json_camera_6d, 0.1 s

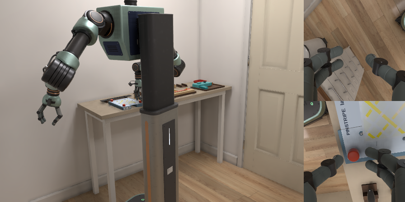R -88 -19 1980, 4 97 26, -49 -21 85, 34, tips 0 -26 145, 12 25 146, -12 25 146. L -521 102 1354, -26 92 30, 97 25 5, 35, tips 0 27 146, 12 -26 147, -12 -25 146. Base. Camera 539, -3 -97 -26
{"right": {"position": [-0.088, -0.019, 1.980], "rotation": [-0.870, 0.156, -0.467, -0.491, -0.206, 0.846], "gripper": 0.034, "thumb": [0.000, -0.026, 0.145], "index": [0.012, 0.025, 0.146], "middle": [-0.012, 0.025, 0.146]}, "left": {"position": [-0.521, 0.102, 1.354], "rotation": [0.028, -0.299, 0.954, 0.966, 0.253, 0.051], "gripper": 0.035, "thumb": [0.000, 0.027, 0.146], "index": [0.012, -0.026, 0.147], "middle": [-0.012, -0.025, 0.146]}, "base": [0.000, 0.000, 0.000]}

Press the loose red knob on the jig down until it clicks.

{"right": {"position": [-0.095, -0.025, 1.992], "rotation": [-0.870, 0.155, -0.467, -0.491, -0.204, 0.847], "gripper": 0.034, "thumb": [0.000, -0.026, 0.145], "index": [0.012, 0.025, 0.146], "middle": [-0.012, 0.025, 0.146]}, "left": {"position": [-0.521, 0.102, 1.354], "rotation": [0.028, -0.300, 0.954, 0.966, 0.252, 0.051], "gripper": 0.035, "thumb": [0.000, 0.027, 0.146], "index": [0.012, -0.025, 0.147], "middle": [-0.012, -0.025, 0.146]}, "base": [0.000, 0.000, 0.000]}
